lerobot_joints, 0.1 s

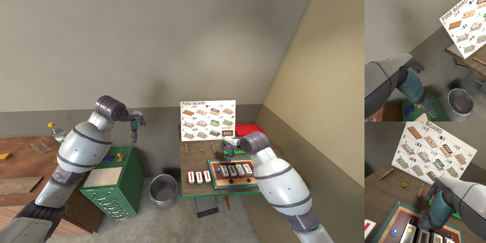R joints 26 31 -16 117 29 -83 25, 628 -211 78, -2 12 -99, 100 10 -1, 19, tips 24 29 134, 26 82 135, 9 55 92. L joints 37 37 -12 119 33 -96 26, 649 298 210, 0 0 -100, -100 0 0, 119, tips 21 13 152, 30 -130 154, 6 -130 154. Torso joints 549. Base. Camera 140 7 683, 79 6 -61, 8 -100 0
{"right_j1.pos": 26.2, "right_j2.pos": 31.0, "right_j3.pos": -15.6, "right_j4.pos": 117.1, "right_j5.pos": 29.4, "right_j6.pos": -82.8, "right_j7.pos": 24.9, "right_grip.pos": 16, "right_thumb_x.pos": 23.8, "right_thumb_y.pos": 28.6, "right_thumb_z.pos": 133.8, "right_index_x.pos": 25.6, "right_index_y.pos": 82.3, "right_index_z.pos": 135.3, "right_middle_x.pos": 8.9, "right_middle_y.pos": 54.7, "right_middle_z.pos": 92.4, "left_j1.pos": 37.3, "left_j2.pos": 37.3, "left_j3.pos": -11.6, "left_j4.pos": 119.2, "left_j5.pos": 33.2, "left_j6.pos": -96.4, "left_j7.pos": 26.0, "left_grip.pos": 100, "left_thumb_x.pos": 21.4, "left_thumb_y.pos": 13.5, "left_thumb_z.pos": 151.9, "left_index_x.pos": 30.0, "left_index_y.pos": -129.6, "left_index_z.pos": 153.6, "left_middle_x.pos": 5.8, "left_middle_y.pos": -130.1, "left_middle_z.pos": 154.5, "t1.pos": 549.4, "forward.pos": 0.0, "left.pos": 0.0, "turn_left.pos": 0.0}

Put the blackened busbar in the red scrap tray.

{"right_j1.pos": 24.9, "right_j2.pos": 32.4, "right_j3.pos": -14.8, "right_j4.pos": 118.3, "right_j5.pos": 29.2, "right_j6.pos": -82.7, "right_j7.pos": 24.7, "right_grip.pos": 11, "right_thumb_x.pos": 24.0, "right_thumb_y.pos": 33.7, "right_thumb_z.pos": 133.0, "right_index_x.pos": 25.7, "right_index_y.pos": 80.3, "right_index_z.pos": 135.1, "right_middle_x.pos": 8.9, "right_middle_y.pos": 54.4, "right_middle_z.pos": 91.9, "left_j1.pos": 37.3, "left_j2.pos": 37.3, "left_j3.pos": -11.6, "left_j4.pos": 119.2, "left_j5.pos": 33.1, "left_j6.pos": -96.5, "left_j7.pos": 26.0, "left_grip.pos": 100, "left_thumb_x.pos": 21.3, "left_thumb_y.pos": 13.5, "left_thumb_z.pos": 151.9, "left_index_x.pos": 30.0, "left_index_y.pos": -129.6, "left_index_z.pos": 153.6, "left_middle_x.pos": 5.8, "left_middle_y.pos": -130.1, "left_middle_z.pos": 154.5, "t1.pos": 549.4, "forward.pos": 0.0, "left.pos": 0.0, "turn_left.pos": 0.0}
